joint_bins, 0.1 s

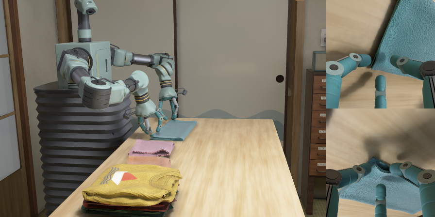R joints 67 56 -79 138 -141 93 138, 375 -178 853, 18 24 -95, -11 97 23, 34, tips 0 -25 146, 22 12 147, -22 13 146. L joints 78 45 -92 130 -137 84 24, 409 112 853, 17 -28 -94, 74 -60 31, 35, tips 0 25 147, 22 -12 147, -22 -13 147. Torso joints 332. Base. Camera 737 -1786 1290, -19 96 -20, 98 18 -3

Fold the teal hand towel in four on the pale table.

130 128 129 130 130 130 128 77 128 126 128 130 129 128 126 129 128 130 128 129 130 130 130 128 78 128 130 128 130 127 128 126 127 128 128 128 128 128
